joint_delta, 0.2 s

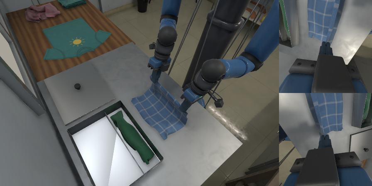R joints -34 -13 128 -6 -102 -48, 350 -63 120, 25 4 -97, 95 -19 24, 2. L joints -13 -11 127 3 -103 -86, 385 133 121, 21 -10 -97, -96 16 -23, 3. Torso joints 730. Base. Camera 787 235 729, -43 -39 -81, -69 72 2

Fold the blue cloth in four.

R563570411537472444498 L499583395488470497497 B500500500
